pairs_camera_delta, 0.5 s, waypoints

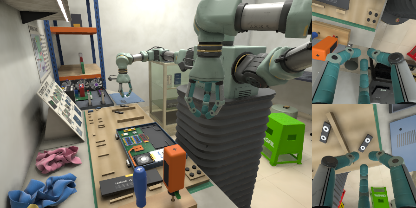R -220 -64 1269, 0 94 33, 38 -31 87, 23, tips 0 -20 147, 17 9 147, -17 10 147. L 133 22 505, 1 94 33, 39 -31 87, 16, tips 0 16 147, 14 -8 147, -14 -8 147. Base. Camera 467, 0 -94 -33

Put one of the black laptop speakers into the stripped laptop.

R: position x=-4 y=+64 z=+31 rotation rx=+0.1 ry=+0.6 rz=+0.6 grip=+1 thumb thumb_x=+0 thumb_y=+0 thumb_z=+1 index index_x=+0 index_y=+0 index_z=+0 middle middle_x=+0 middle_y=+0 middle_z=+0 | L: position x=+0 y=+0 z=+0 rotation rx=+0.1 ry=+0.0 rz=+0.0 grip=+1 index index_x=+0 index_y=+0 index_z=+0 middle middle_x=+0 middle_y=+0 middle_z=+0 | base forward=+0 left=+0 turn_left=+0.0
